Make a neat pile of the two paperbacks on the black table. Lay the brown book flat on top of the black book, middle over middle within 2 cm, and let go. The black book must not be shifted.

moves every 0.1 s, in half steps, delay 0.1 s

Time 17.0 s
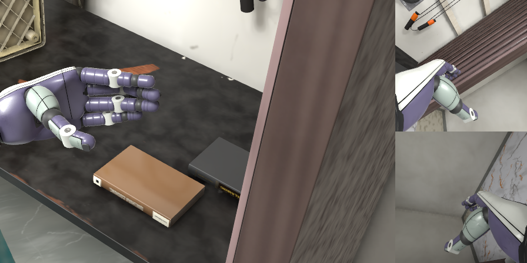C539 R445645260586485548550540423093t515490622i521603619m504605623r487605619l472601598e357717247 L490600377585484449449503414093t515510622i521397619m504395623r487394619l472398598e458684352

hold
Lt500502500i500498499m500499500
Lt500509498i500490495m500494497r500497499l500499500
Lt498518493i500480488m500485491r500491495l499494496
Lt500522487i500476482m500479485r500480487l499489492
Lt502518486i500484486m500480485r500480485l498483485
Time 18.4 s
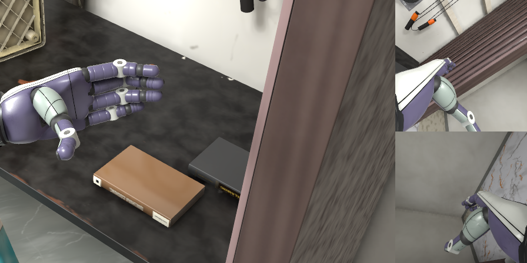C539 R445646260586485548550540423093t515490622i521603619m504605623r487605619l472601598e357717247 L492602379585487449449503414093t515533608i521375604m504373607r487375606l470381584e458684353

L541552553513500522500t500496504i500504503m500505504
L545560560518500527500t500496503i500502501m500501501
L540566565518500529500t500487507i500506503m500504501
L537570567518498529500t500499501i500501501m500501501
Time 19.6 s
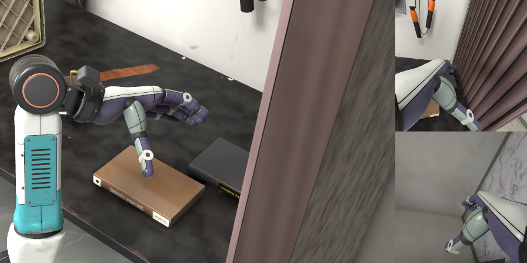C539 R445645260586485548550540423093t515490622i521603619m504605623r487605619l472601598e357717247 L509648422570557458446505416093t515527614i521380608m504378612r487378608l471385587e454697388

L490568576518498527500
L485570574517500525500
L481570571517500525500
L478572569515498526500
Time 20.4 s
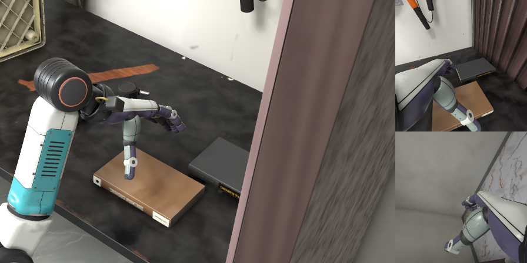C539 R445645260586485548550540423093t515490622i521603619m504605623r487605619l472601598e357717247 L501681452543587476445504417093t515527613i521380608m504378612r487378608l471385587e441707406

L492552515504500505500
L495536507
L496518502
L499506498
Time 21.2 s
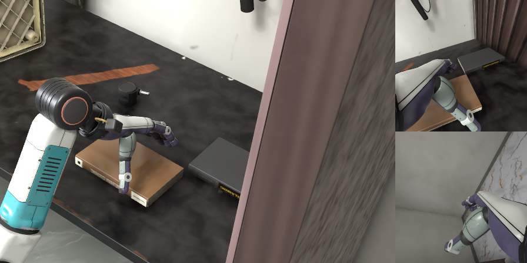C539 R445645260586485548550540423093t515490622i521603619m504605623r487605619l472601598e357717247 L499692455540589478444505417093t515527613i521380608m504378612r487378608l471385587e435714404

L495498507
L489498514
L483500524501502502500
L477500531
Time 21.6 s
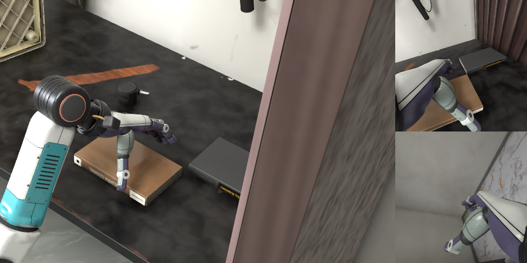C539 R445645260586485548550540423093t515490622i521603619m504605623r487605619l472601598e357717247 L498692457540589478444505417093t515527613i521380608m504378612r487378608l471385587e434713405

L478500528498502501500
L486500518
L494500510
hold
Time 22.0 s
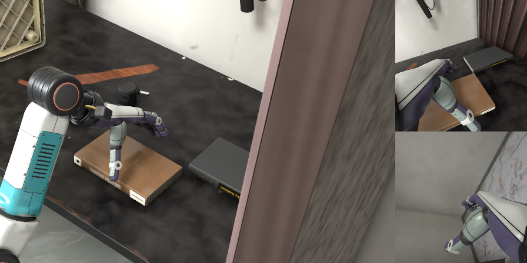C539 R445645260586485548550540423093t515490622i521603619m504605623r487605619l472601598e357717247 L494692462539589477443504418093t515527613i521380608m504378612r487378608l471385587e434712408

hold
hold
L492498506
L485502514502500499500
L480514519
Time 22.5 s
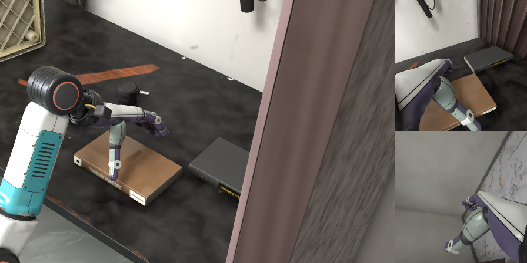C539 R445645260586485548550540423093t515490622i521603619m504605623r487605619l472601598e357717247 L494692463539589477443504418093t515527613i521380608m504378612r487378608l471385587e433712409

L480528519
L486536513
L495536504t500499501i500501501m500501501l500498499
L500530500t500494503i500505504m500505504r500504503l501501502
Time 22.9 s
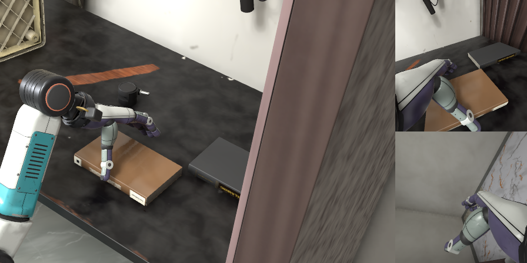C539 R445645260586485548550540423093t515490622i521603619m504605623r487605619l472601598e357717247 L490697467540589478443505418093t515527613i521380608m504378612r487378608l471385587e431715408

L500518500t500491504i500508506m500508506r500507506l501505505
Lt500491505i500510507m500510507r500510507l501508507
L500506500t499501500i500511507m500511507r500511507l500510508
Lt499504498i500511506m500511505r500511506l500510507
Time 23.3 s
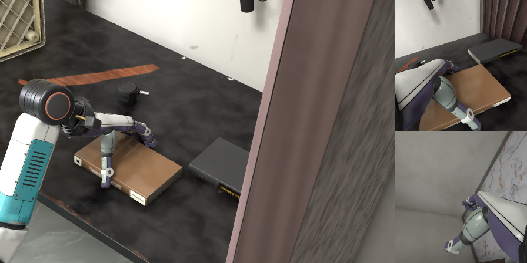C539 R445645260586485548550540423093t515490622i521603619m504605623r487605619l472601598e357717247 L490701467539589478443505418093t516524615i521387614m504386618r487385614l471389591e429717407

Li500511505m500511503r500499499l500499499
Lt499500500i500502501m500500499r500501500l499500500
Lt501489505i500503501m500499500r500502501
Lt502479508i499507502m500501500r500502501l500501501
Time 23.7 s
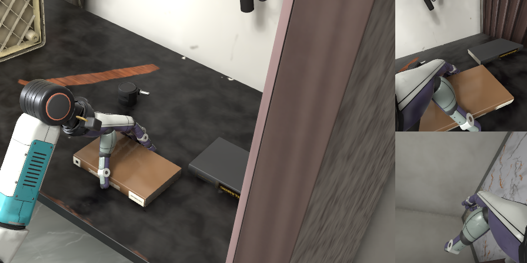C539 R445645260586485548550540423093t515490622i521603619m504605623r487605619l472601598e357717247 L490701467540589478443505418093t515527614i522396619m504397622r488388616l472392594e429717407

Li499510503m500504501r500503501
Li499513504m500508502r500506502l501502501
Lt501480504i499517504m500511501
L500502500498500501500t500479504i499518504r500504501
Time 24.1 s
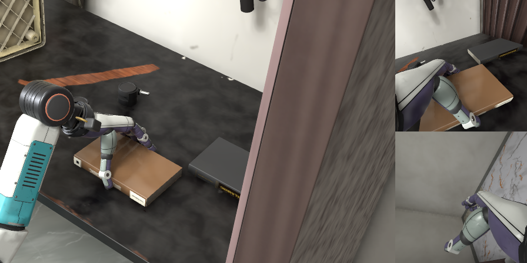C539 R445645260586485548550540423093t515490622i521603619m504605623r487605619l472601598e357717247 L490701467540589479443506418093t517519618i522395619m504396623r488390616l472392594e429717406

Lt499477504i499518504m500510501r500503501l500502502
L500502500498500501500
L500496500i499519505r500502501
L500486500
L502468499t497478504m501511501r500503501l500507505
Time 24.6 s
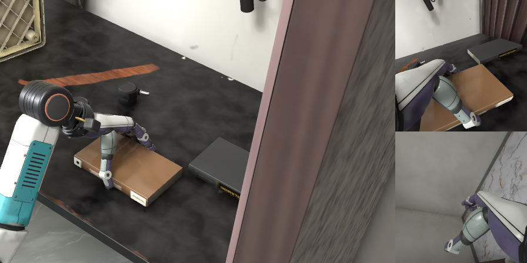C539 R445645260586485548550540423093t515490622i521603619m504605623r487605619l472601598e357717247 L490701467540589478442506418093t518518618i522395619m504396622r488390616l472392594e429717406

L506452499
L523446502
L546448502t494477504r500501500
L572462501
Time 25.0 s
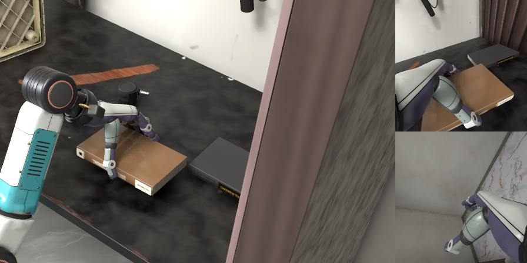C539 R445645260586485548550540423093t515490622i521603619m504605623r487605619l472601598e357717247 L492693467540589478443505418093t519519618i521396619m504397622r488392617l471395596e433712410

L589478501t492477504l501503502
L598490501498498501500r501499500
L601494502
L600496500
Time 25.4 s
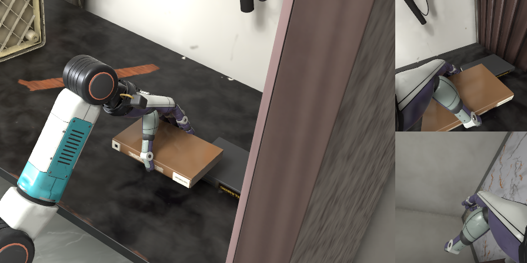C539 R445645260586485548550540423093t515490622i521603619m504605623r487605619l472601598e357717247 L511688467538589477443504418093t518519619i521396619m504397622r488391617l472395596e440703414

L600498500t492478503r499500500
L596500500
L585502501
L570506502498498496500
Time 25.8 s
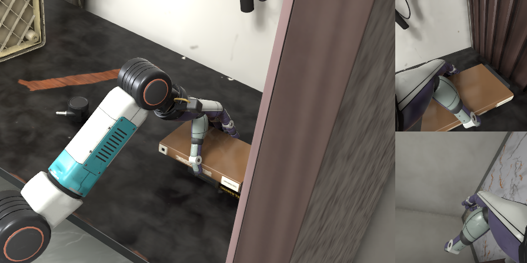C539 R445645260586485548550540423093t515490622i521603619m504605623r487605619l472601598e357717247 L532688467538590477443503418093t517519619i521396619m504397622r488390616l472395596e447692416

L554508501
L535510499
L517508498t492479503i500519504m501511501r501501501l500503502
L506504499502500499500
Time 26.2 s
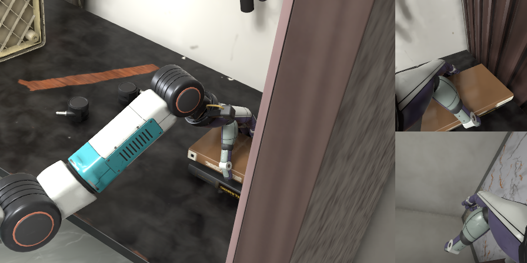C539 R445645260586485548550540423093t515490622i521603619m504605623r487605619l472601598e357717247 L545690467539589476444503417093t517519619i521396619m504397622r487390616l472395596e451685416

hold
Lt492480503r500504502
Lm501512502r500505502
hold
Lt493481503r501506502
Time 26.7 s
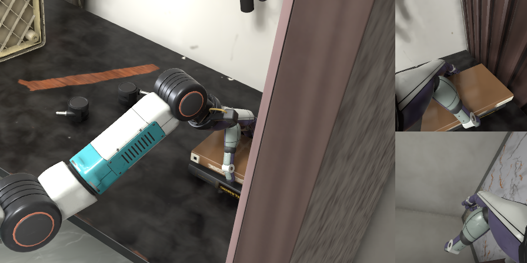C539 R445645260586485548550540423093t515490622i521603619m504605623r487605619l472601598e357717247 L546691467539589477444504417093t516519619i521396619m504397623r488390617l472395596e451685416

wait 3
L496502502i500520504r500504501l499502501
L495508503502500499500
L495512503
L496516502503502501500t496485503i500515504m501509501r500502501
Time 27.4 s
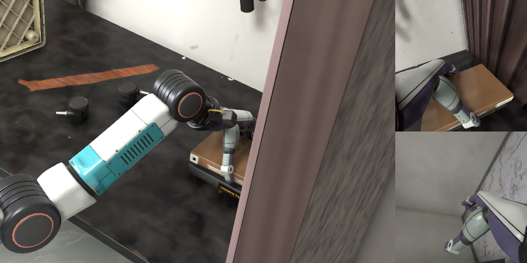C539 R445645260586485548550540423093t515490622i521603619m504605623r487605619l472601598e357717247 L545692467540589478444504417093t516519619i521396619m504397623r488391617l472395596e450686416

L496512502t498495501i500505501m500503500r500501500l500501500
L498506501502500499500t500501500i500500499m500499500r500499500l500499500
L498502501t500501499
Lt500501499i500500499r500499500l500499500
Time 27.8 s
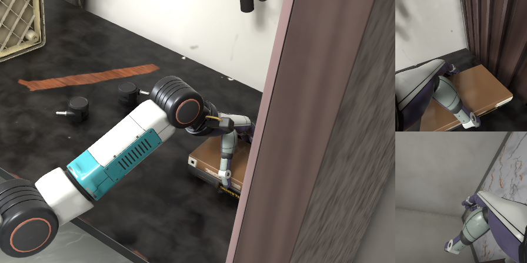C539 R445645260586485548550540423093t515490622i521603619m504605623r487605619l472601598e357717247 L545695467539589479443506418093t516520618i521395618m504396622r488390617l472394595e449688416

Li500499500m500499500r500499499
Lt500502498i500497499m500497499r500496497l500498499
Lt499505496i500492496m500491495r500493495l500495496
Lt498508495i500490493m500488492r500491493l499491492
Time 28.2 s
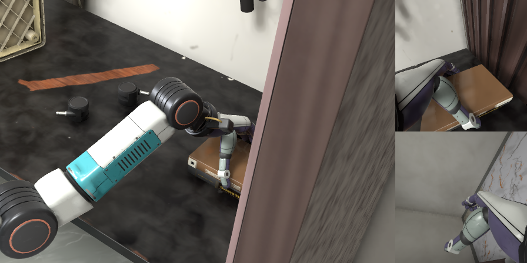C539 R445645260586485548550540423093t515490622i521603619m504605623r487605619l472601598e357717247 L545695467540589479443506418093t517522617i521393617m504394622r488388615l472393594e449688415

Lt496509490i500489492m500487491r500490493
L500496500t497505493
L500492500t500499498r499497498
L500490500t502497500r499501501
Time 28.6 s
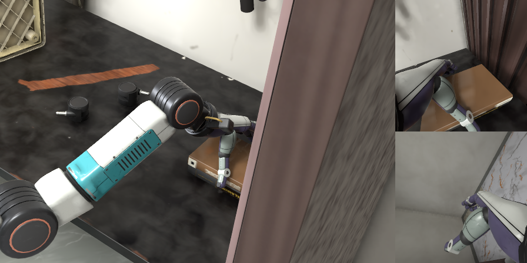C539 R445645260586485548550540423093t515490622i521603619m504605623r487605619l472601598e357717247 L545695467539589479443506418093t512531609i521382609m504380613r488377608l471384587e449688415

L498482501t503498500
L497470499t502500500
L497458499t502502501r500501501
L492448497t501502502
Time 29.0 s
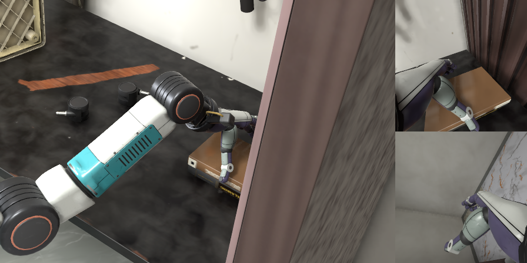C539 R445645260586485548550540423093t515490622i521603619m504605623r487605619l472601598e357717247 L544690467539589479443506418093t514527611i521380608m504378612r487378608l471384586e450685416

L486438494t500501501
L474428488t500500501
L462426481
L447432473
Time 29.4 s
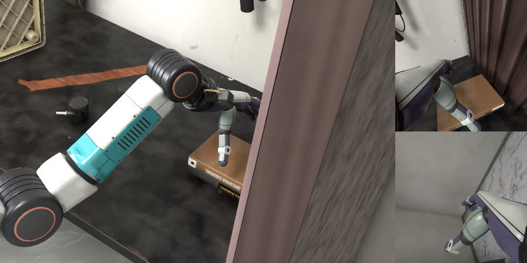C539 R445645260586485548550540423093t515490622i521603619m504605623r487605619l472601598e357717247 L541678466540589479443506418093t515528613i521380608m504378612r487378609l471384586e451682417

L437442466
L437458466
L443472470
L458484478
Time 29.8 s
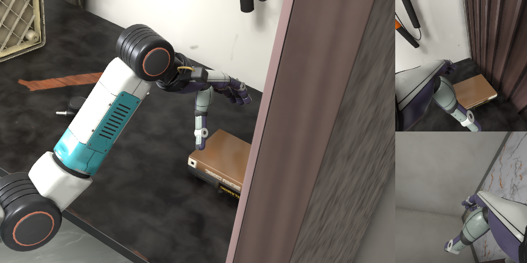C539 R445645260586485548550540423093t515490622i521603619m504605623r487605619l472601598e357717247 L529666459540589479444506418093t515528614i521380608m504378612r487378609l471384586e451685416

L473492486
L486496494
hold
hold
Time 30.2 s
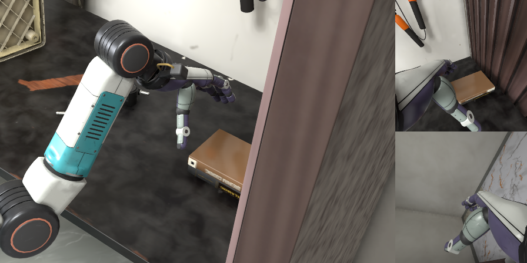C539 R445645260586485548550540423093t515490622i521603619m504605623r487605619l472601598e357717247 L522663456540589479443506418093t515528614i521380608m504378612r487378609l471384586e450687415

hold
hold
hold
hold
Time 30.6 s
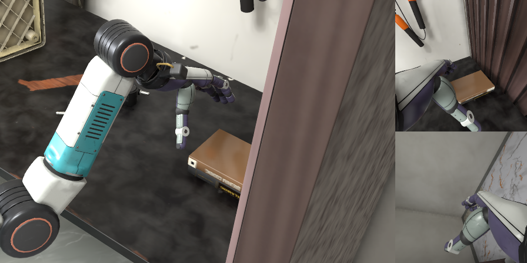C539 R445645260586485548550540423093t515490622i521603619m504605623r487605619l472601598e357717247 L522663456539589479443506418093t515528614i521380608m504378612r487378609l471384586e450687415

hold
hold
hold
hold
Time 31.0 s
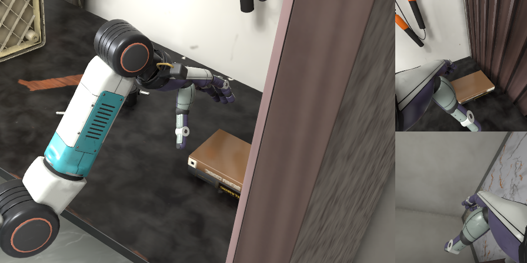C539 R445645260586485548550540423093t515490622i521603619m504605623r487605619l472601598e357717247 L522663456539589479443506418093t515528614i521380608m504378612r487378609l471384586e450687415

done
